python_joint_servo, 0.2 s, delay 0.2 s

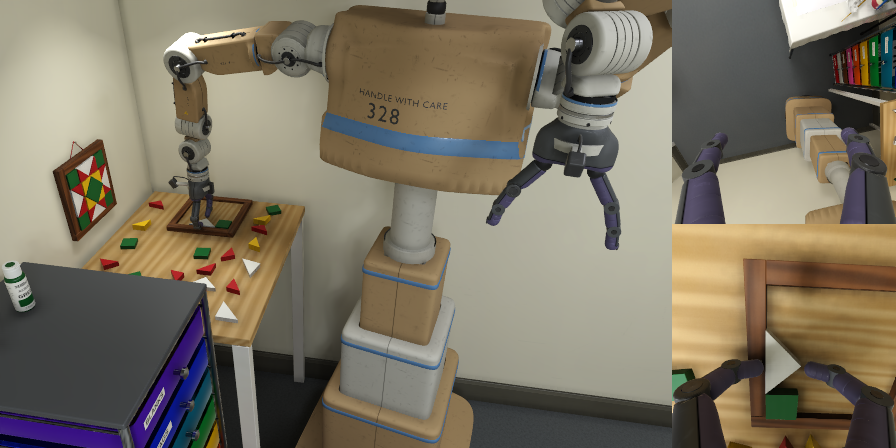R joints -11 85 -93 79 14 5 -101, -39 -622 19, 0 0 -100, -98 -22 0, 42, tips 0 -29 130, 0 29 131. L joints 137 22 -123 85 -84 44 -127, 409 257 480, 0 0 -100, 0 -100 0, 126, tips 0 75 146, 0 -74 147. Torso joints 655. Base. Camera 1058 190 840, -80 -29 -53, -36 93 3
right.servo_j([-0.197, 1.476, -1.625, 1.385, 0.253, 0.084, -1.764])
right.gripper.move(0.042)
right.move_thumb(0.000, -0.029, 0.130)
right.move_index(0.000, 0.029, 0.131)
left.servo_j([2.395, 0.381, -2.138, 1.487, -1.462, 0.762, -2.216])
left.gripper.move(0.126)
left.move_thumb(0.000, 0.075, 0.146)
left.move_index(0.000, -0.074, 0.147)
torso.move(0.655)
base.move(0.000, 0.000, 0.000)

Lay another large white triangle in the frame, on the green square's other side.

right.servo_j([-0.201, 1.500, -1.626, 1.412, 0.258, 0.081, -1.765])
right.gripper.move(0.041)
right.move_index(0.000, 0.029, 0.130)
